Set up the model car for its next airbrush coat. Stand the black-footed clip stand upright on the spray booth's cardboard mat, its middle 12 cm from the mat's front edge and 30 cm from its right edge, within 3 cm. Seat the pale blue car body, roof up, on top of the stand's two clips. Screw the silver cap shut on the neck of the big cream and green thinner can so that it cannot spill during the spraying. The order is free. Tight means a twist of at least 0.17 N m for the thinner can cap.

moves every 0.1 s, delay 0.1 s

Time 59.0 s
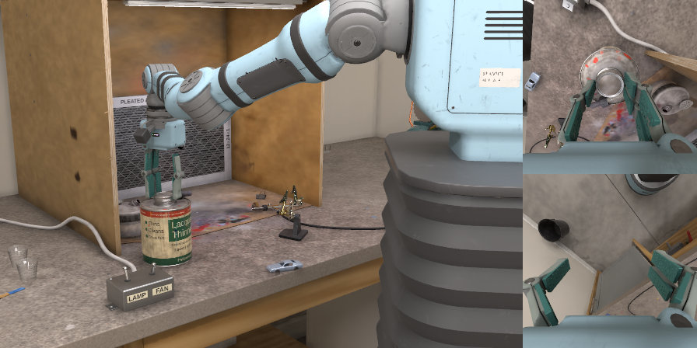C514 R697564584500600500401500511120e674525532 L449591567500600500415500552046e478537514

L500500500500533500508
L500500500500513500500
hold
L500500499500496500500
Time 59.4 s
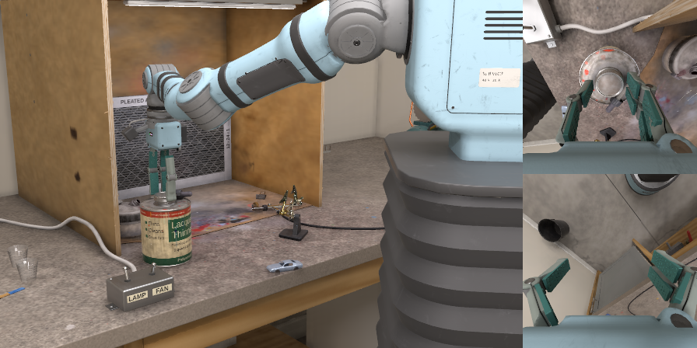C514 R697564584500600500401500511120e674525532 L449591567500600500452500588055e477537514

L500500499500476500500
L500499500500456500500
L500499500500445500500
L500500500500443500500
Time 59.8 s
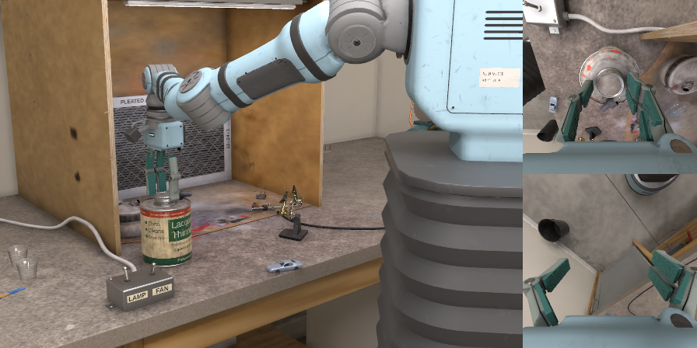C514 R697564584500600500401500511120e674525532 L449591567500600500426500568055e477537514

L500500500500442500500
L500500500500447500485
L500500500500466500500
hold
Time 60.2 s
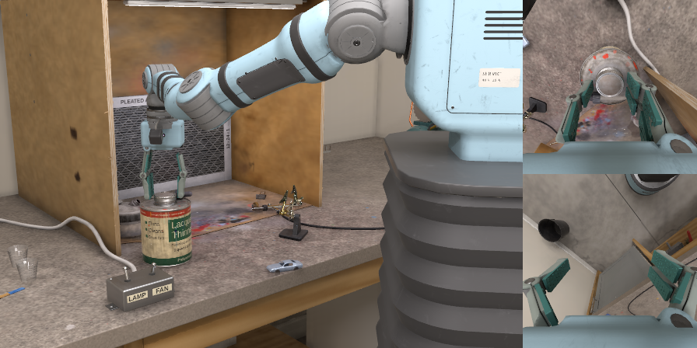C514 R697564584500600500401500511120e674525532 L449591567500600500400500494052e478537514

hold
L500500500500504499500
L500500499500523499500
L501500499500544500490
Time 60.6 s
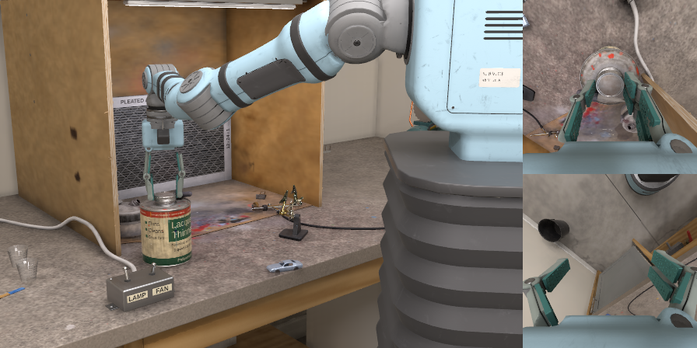C514 R697564584500600500401500511120e674525532 L449591567500600500401500487046e478537515

L500500500500556500500
L500500500500557499500
L500500500500556500500
L500500500500553500515
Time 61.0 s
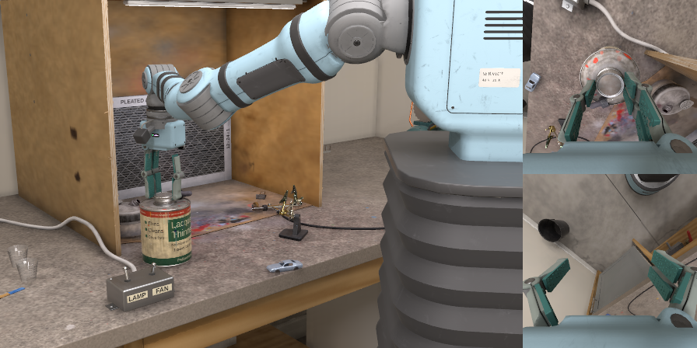C514 R697564584500600500401500511120e674525532 L449591567500600500415500552046e478537515

L500500500500533499509
hold
L500499500500502500500
hold
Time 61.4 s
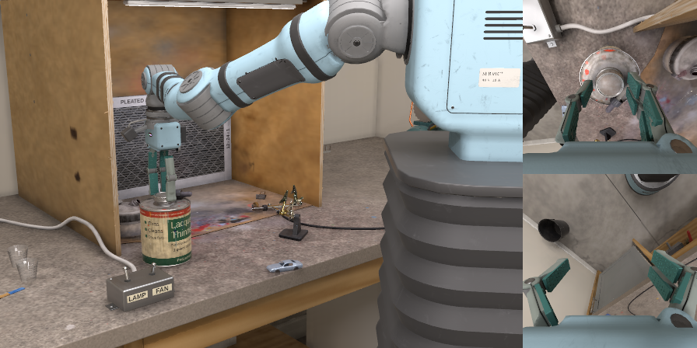C514 R697564584500600500401500511120e674525532 L449592567500600500451500587055e478537515

hold
hold
L500500500500478500500
L500500500500456500500
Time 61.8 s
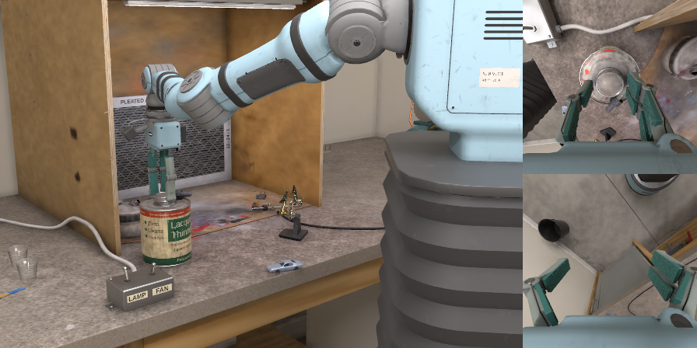C514 R697564584500600500401500511120e674525532 L449591567500600500451500587055e478537515

L500500500500446500500
L500500499500445500500
L501500499500445500500
L501500500500450500500
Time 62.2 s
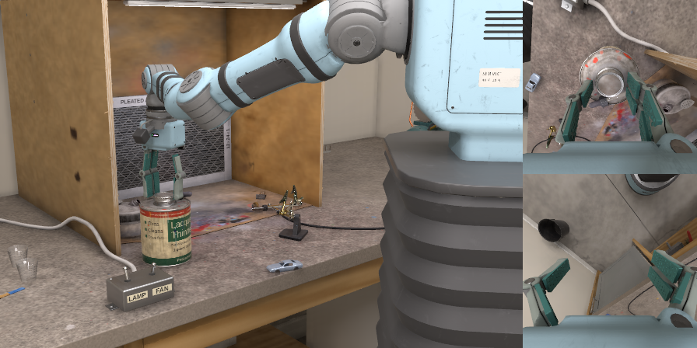C514 R697564584500600500401500511120e674525532 L449591567500600500406500535055e477537514

L500500500500468500500
hold
hold
L500500499500500500485
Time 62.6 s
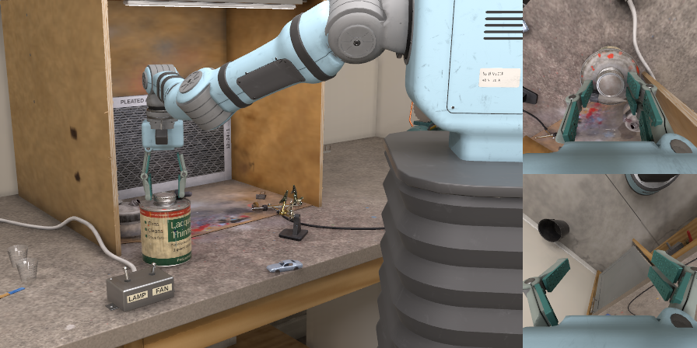C514 R697564584500600500401500511120e674525532 L449591567500600500401500487055e477537514

hold
hold
hold
hold
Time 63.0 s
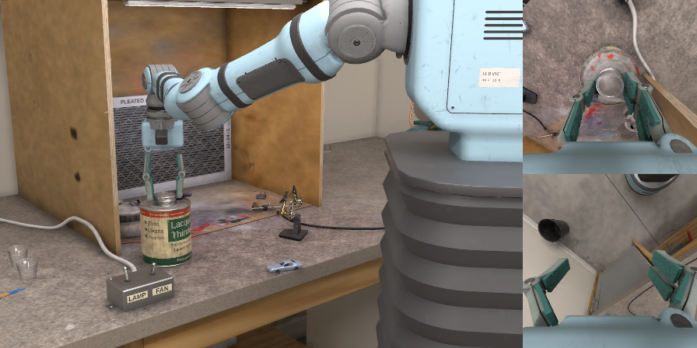C514 R697564584500600500401500511120e674525532 L449592567500600500401500487047e477537514

hold
L500500500500504500490
L500500500500523500500
L500500500500544500500
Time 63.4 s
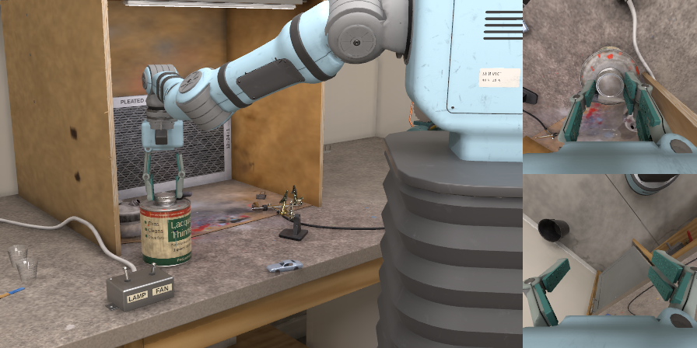C514 R697564584500600500401500511120e674525532 L449592567500600500401500489047e477537514

L500500500500556500500
L500500500500557500500
L500500500500556500500
L501500500500552500514
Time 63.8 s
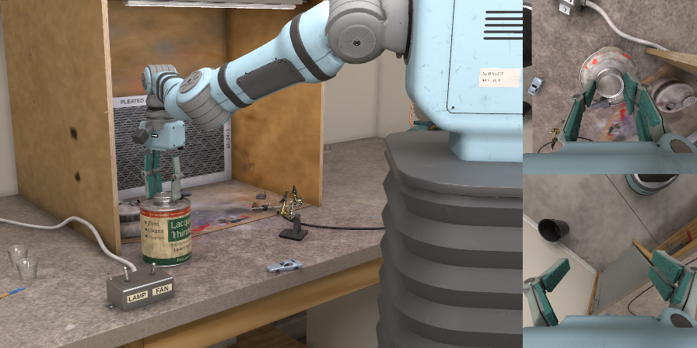C514 R697564584500600500401500511120e674525532 L449592567500600500418500557046e477537514

L501500500500534500509
L500500500
hold
L500500500500496500500
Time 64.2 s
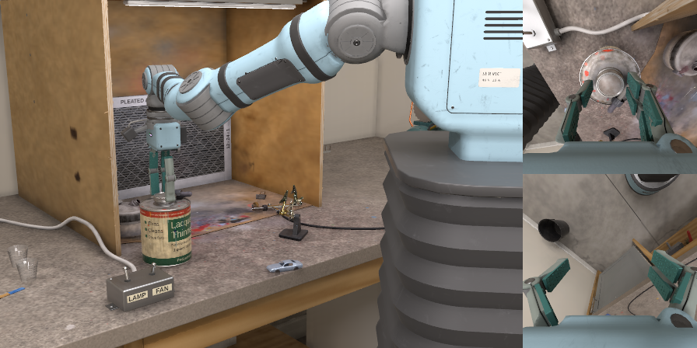C514 R697564584500600500401500511120e674525532 L449592567500600500456500590056e477537514

L500499500500477500500
L500499500500456500500
L500500500500444500500
L500500500500442500500
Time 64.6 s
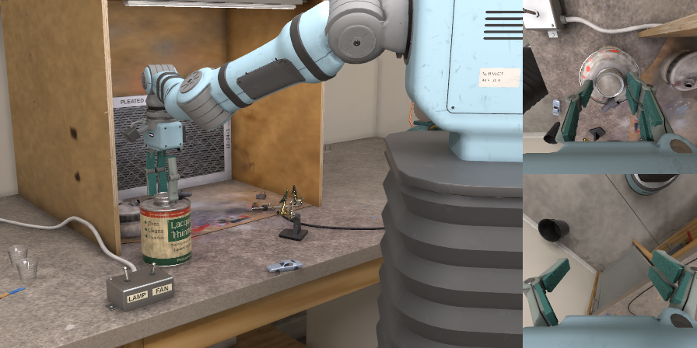C514 R697564584500600500401500511120e674525532 L449592567500600500431500572055e478537514

L500500500500443500500
L501499500500448500500
L501500500500466500500
L500500499
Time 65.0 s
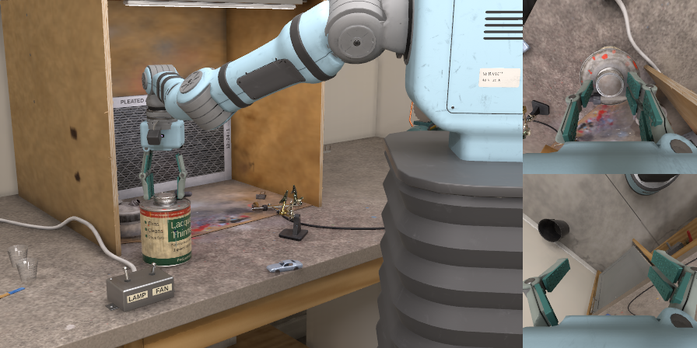C514 R697564584500600500401500511120e674525532 L449592567500600500400500498055e478537515

hold
L500499500500501500485
hold
hold
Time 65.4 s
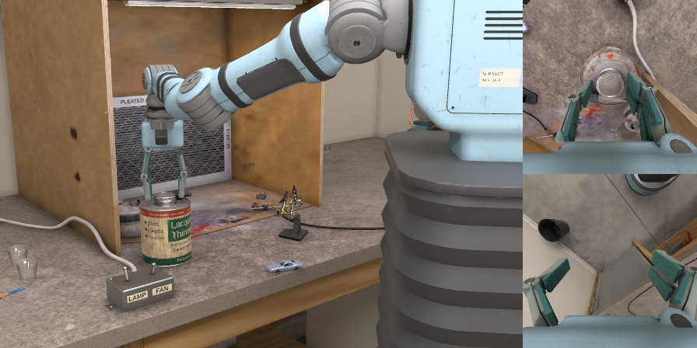C514 R697564584500600500401500511120e674525532 L449592567500600500401500487054e478537515

hold
L500500500500503500500
L500500500500523499500
L500501500500544499490
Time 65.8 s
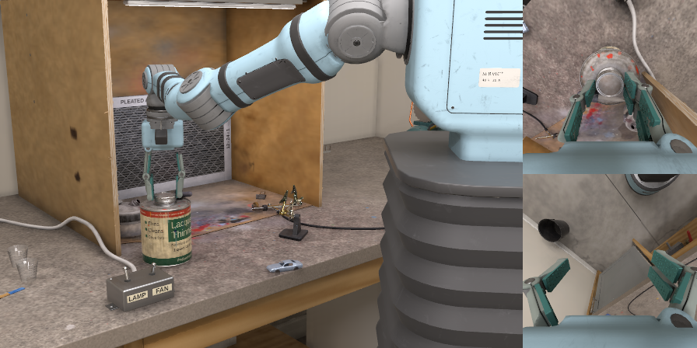C514 R697564584500600500401500511120e674525532 L449591567500600500401500489047e478537515

L501501500500555500500
L500501500500556500500
L500501500500556499500
L500501500500551499514
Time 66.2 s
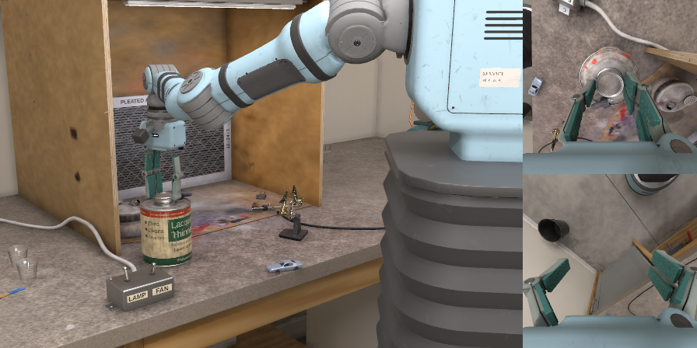C514 R697564584500600500401500511120e674525532 L449592567500600500418500558047e478537515

L500500500500534500508
L500500500500513500500
hold
hold
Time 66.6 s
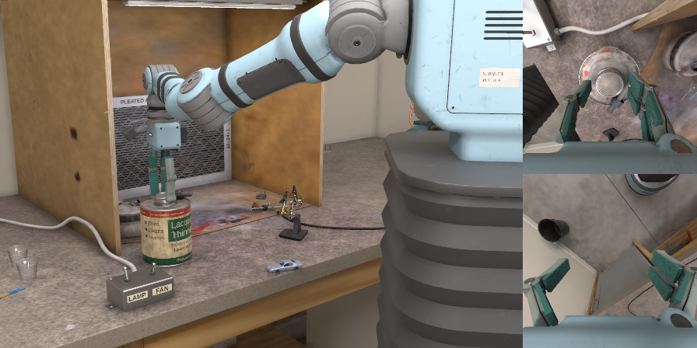C514 R697564584500600500401500511120e674525532 L449592567500600500456500590061e478538514

hold
L500500500500496500500
L500500500500477500500
L500500500500456500500
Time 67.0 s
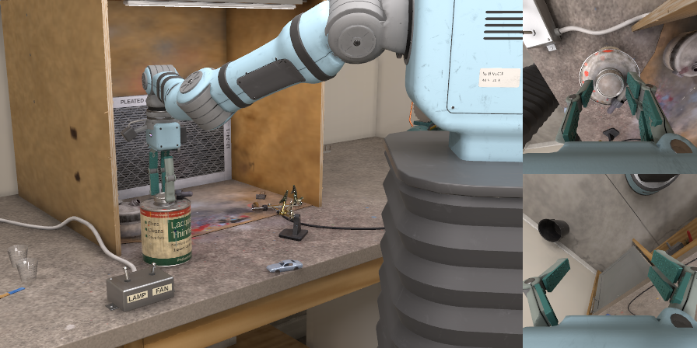C514 R697564584500600500401500511120e674525532 L449592567500600500454500589055e478537515

L500499500500446500500
L500499500500443500500
L500500499500443500500
L501500499500447500500
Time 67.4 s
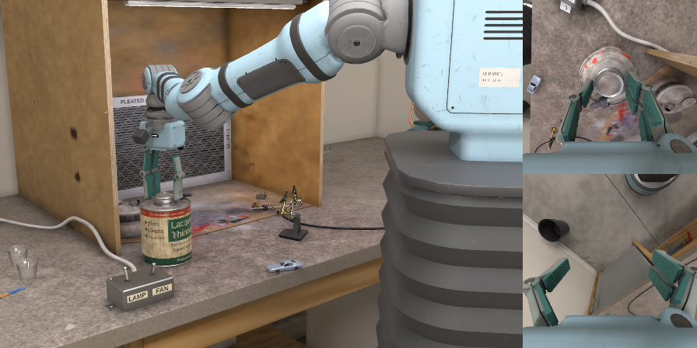C514 R697564584500600500401500511120e674525532 L449592567500600500404500528055e478537515

L500500500500466500500
L500500500500488500500
hold
L500499500500500500485
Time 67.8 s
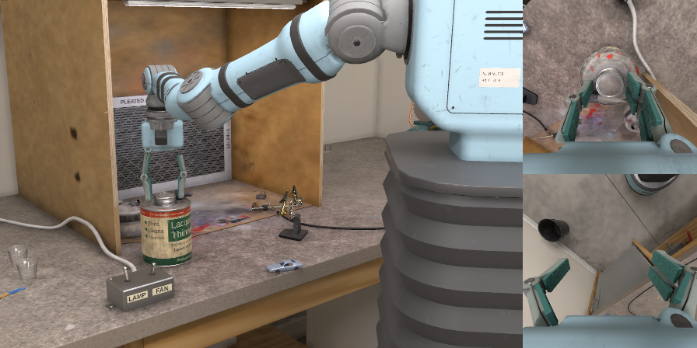C514 R697564584500600500401500511120e674525532 L449592567500600500401500487055e478537515

hold
hold
hold
L500500499500504500500
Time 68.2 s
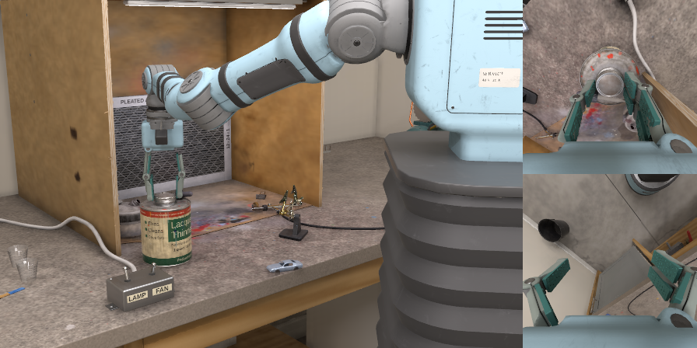C514 R697564584500600500401500511120e674525532 L449592567500600500401500487047e478537515

L500500499500523500500
L500500500500544500490
L500500500500554500500
L500500500500557500500
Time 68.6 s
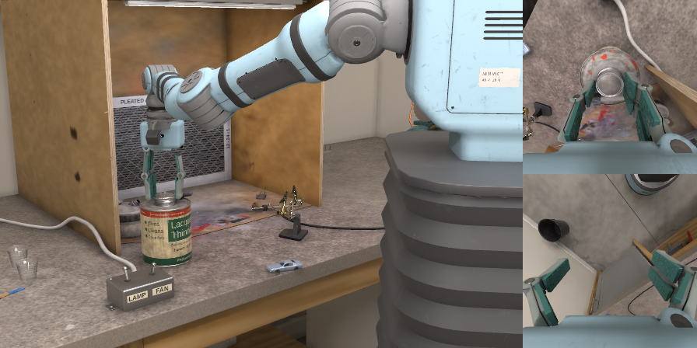C514 R697564584500600500401500511120e674525532 L449592567500600500404500530047e478537515

L500500500500556500500
L500500500500552500515
L500500500500534500508
hold
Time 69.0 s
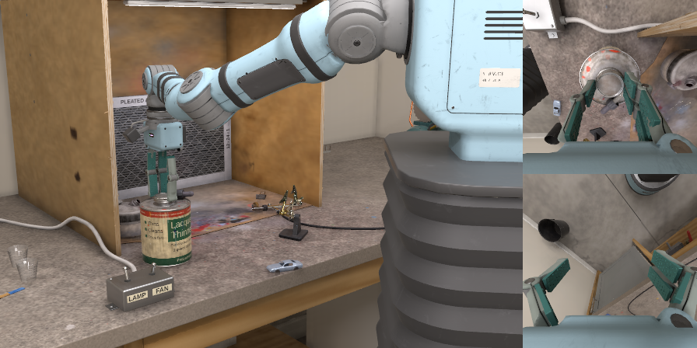C514 R697564584500600500401500511120e674525532 L449592567500600500446500584047e478538515

L500500500500502500500
hold
hold
L500500499500477500500
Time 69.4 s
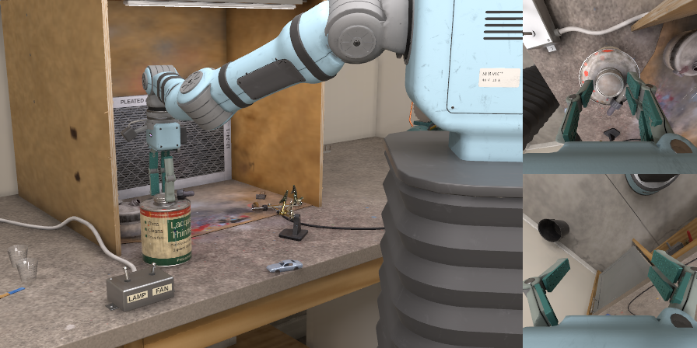C514 R697564584500600500401500511120e674525532 L449592567500600500456500590055e478538515

L500500499500454500500
L500500500500445500500
L500500500500445500500
L500500500500444500500
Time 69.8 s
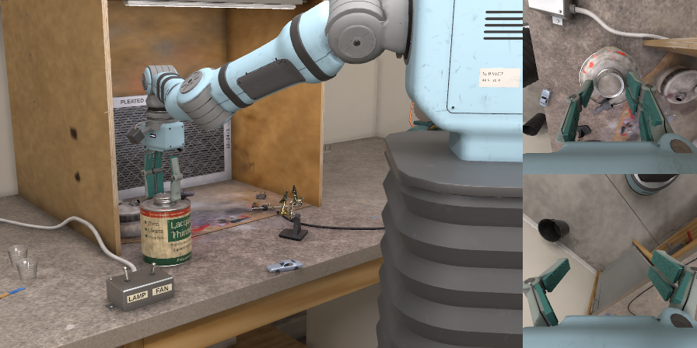C514 R697564584500600500401500511120e674525532 L449592567500600500417500556055e478538515

L500500500500447500500
L500500500500467500500
L501500500500487500500
hold
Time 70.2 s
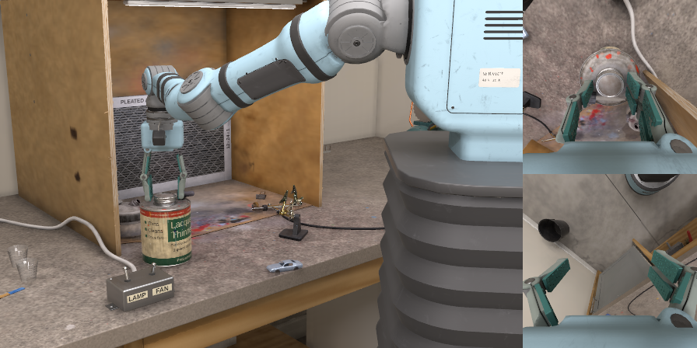C514 R697564584500600500401500511120e674525532 L449592567500600500400500491055e478537515

L500499499500500500482
hold
hold
L500500500
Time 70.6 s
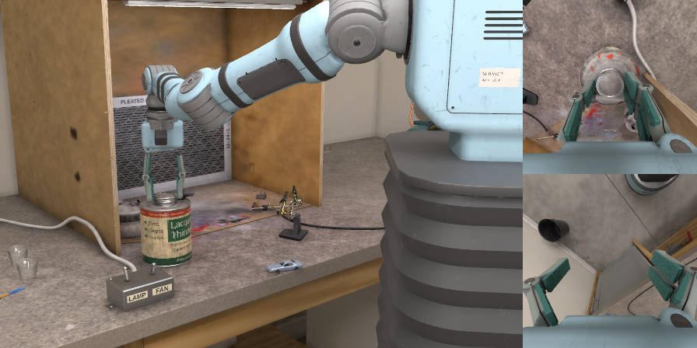C514 R697564584500600500401500511120e674525532 L449592567500600500401500488047e478537515

L500501500
L500503500
L500505500500503500500
L500506500500513500500
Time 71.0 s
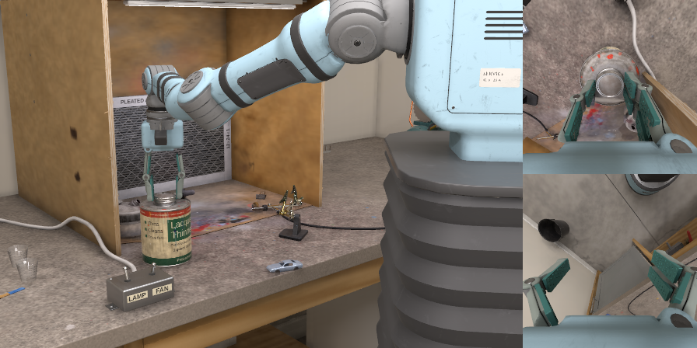C514 R697564584500600500401500511120e674525532 L449592567500600500401500489046e478537515

L500506500500523500500
L500506500500529500500
L500506500500531500500
L500506500500531500500
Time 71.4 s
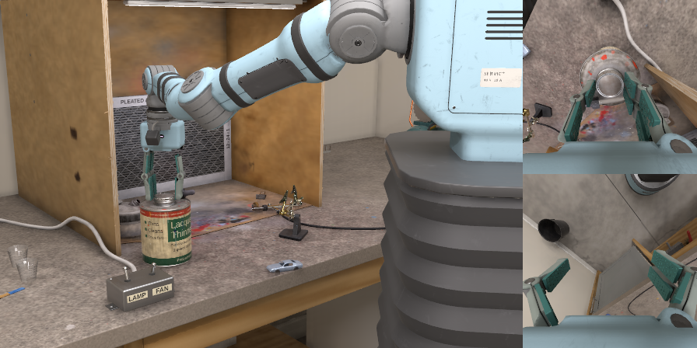C514 R697564584500600500401500511120e674525532 L449592567500600500401500516046e478537515

L500506500500529500500
L500506500500518500500
L500506500500508500500
hold
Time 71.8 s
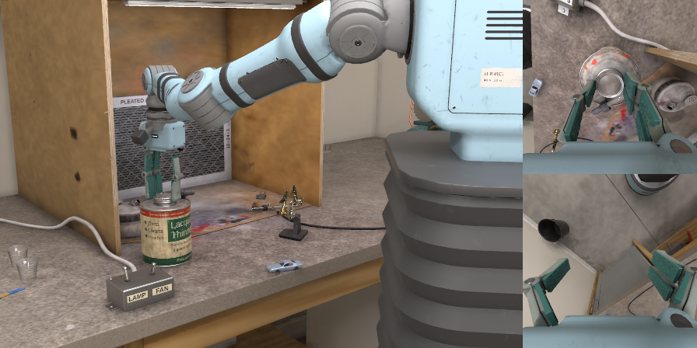C514 R697564584500600500401500511120e674525532 L449592567500600500414500551046e478537515

hold
L500506500500512500500
L500506500500523500500
L500506500500519500500
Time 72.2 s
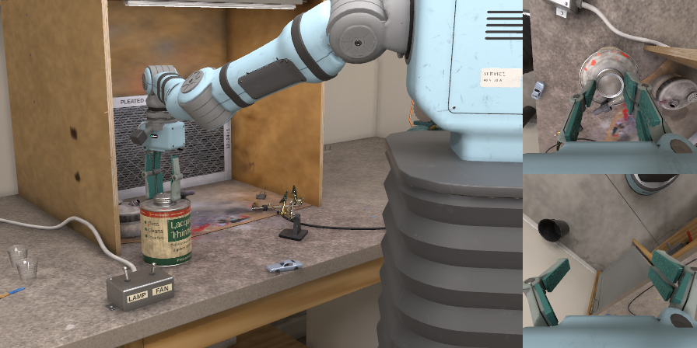C514 R697564584500600500401500511120e674525532 L449592567500600500418500558046e478538515

hold
hold
hold
L500506500500513500500
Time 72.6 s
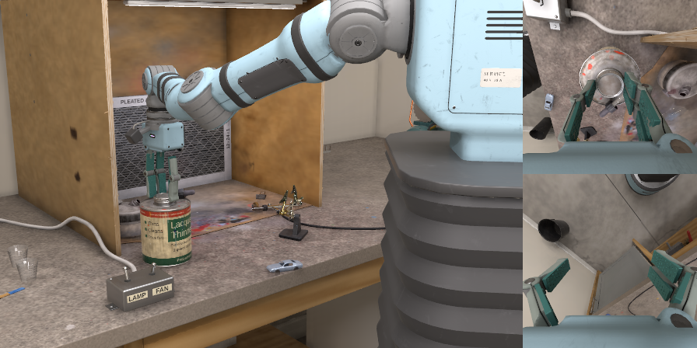C514 R697564584500600500401500511120e674525532 L449592567500600500429500570046e478538515

L500506500500524500500
L500506500500519500500
hold
hold
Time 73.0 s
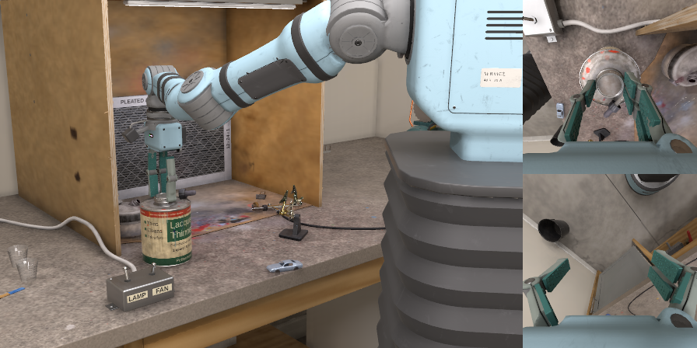C514 R697564584500600500401500511120e674525532 L449592567500600500446500584046e478538515

hold
L500503500
L500500500500501500515
L500499500500501500506
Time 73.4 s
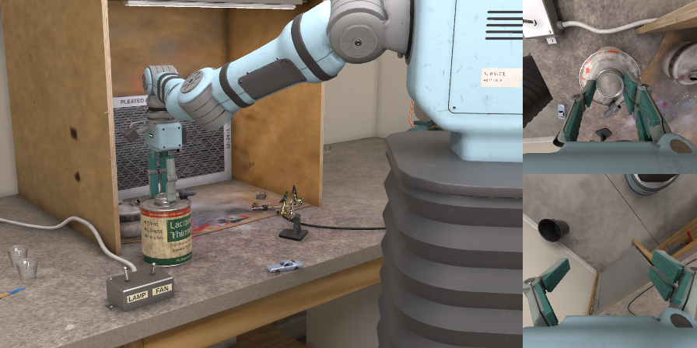C514 R697564584500600500401500511120e674525532 L449592567500600500446500584046e478538514

hold
hold
L500498500
L501489500
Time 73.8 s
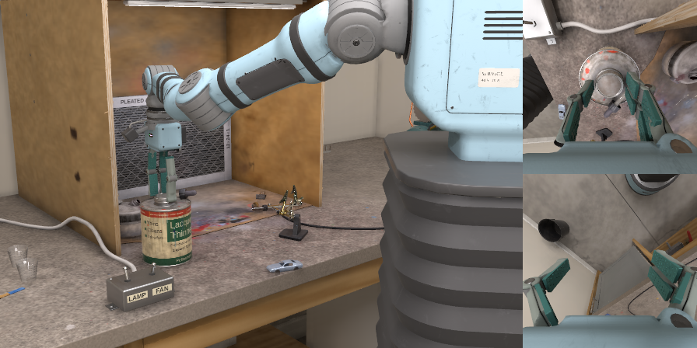C514 R697564584500600500401500511120e674525532 L449592567500600500447500585053e477538514

L503481501500498499500
L512482502500486494500
L522487504500473489500
L528491506499467487500
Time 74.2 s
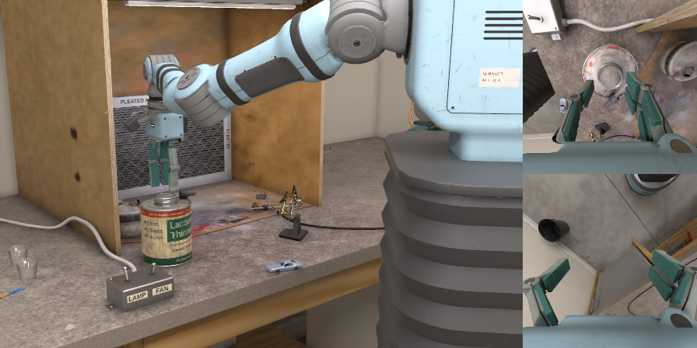C514 R697564584500600500401500511120e674525532 L451586568503600501440501580053e476536514

L529492507499466487503
L530492508498465487500
L529492508497465486500
L528493510497465486500
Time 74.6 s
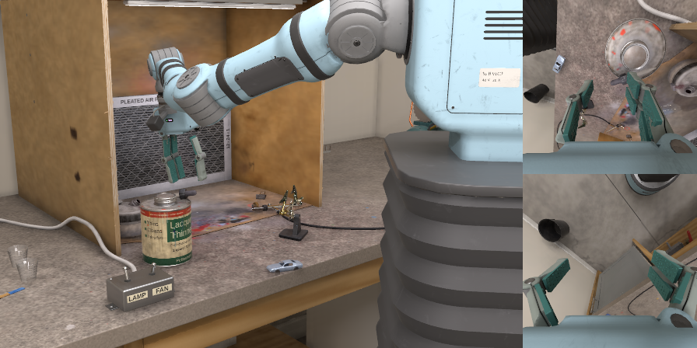C514 R697564584500600500401500511120e674525532 L463582571518598505411514543056e476536514

L528493511497466487500
L528494513497465486500
L528495514497466486500
L528496515496465485503
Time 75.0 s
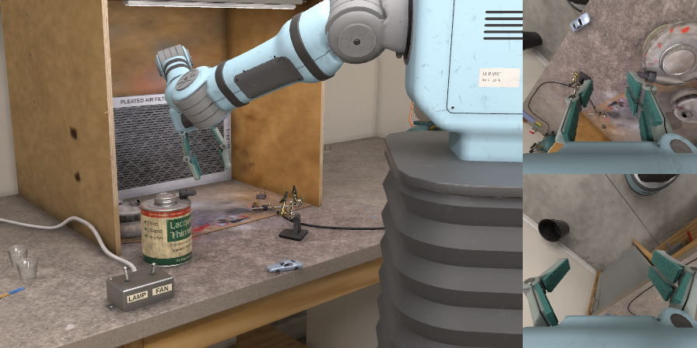C514 R697564584500600500401500511120e674525532 L474580576531594513405532495056e476537512

L529496516497466485500
L529497516497466484500
L530499515496466483500
L530500514496467481500
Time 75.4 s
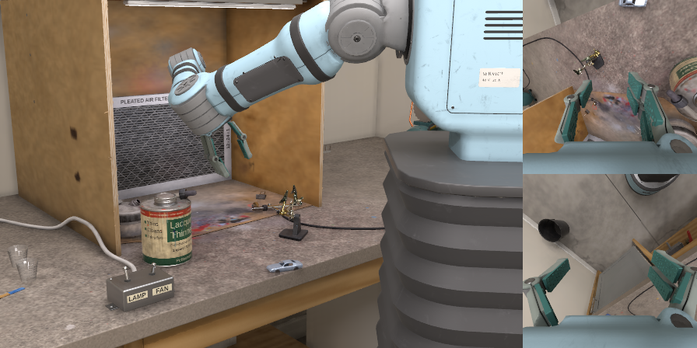C514 R697564584500600500401500511120e674525532 L486578582539588526428547450059e476539509

L529501514496468481500
L528501513495468480500
L528502513495468479500
L526503512494469479500
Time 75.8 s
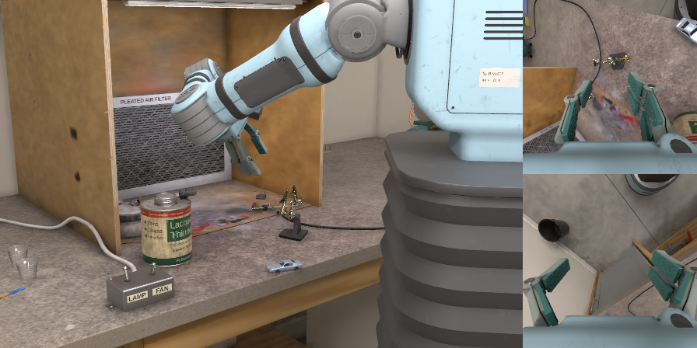C514 R697564584500600500401500511120e674525532 L498579588545580540472556422059e476543506

L524505512494470479500
L522506512494470479500
L520507512494471478500
L518507512494471478500
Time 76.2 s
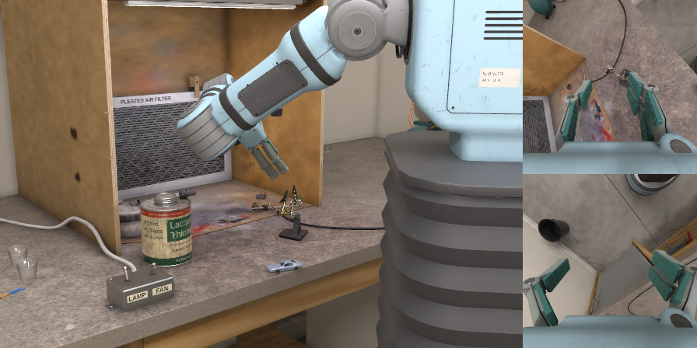C514 R697564584500600500401500511120e674525532 L508581593546570554524548416059e479549503

L516508512494470478500
L514509513494470478500
L513510514495470478500
L512509514495471478500
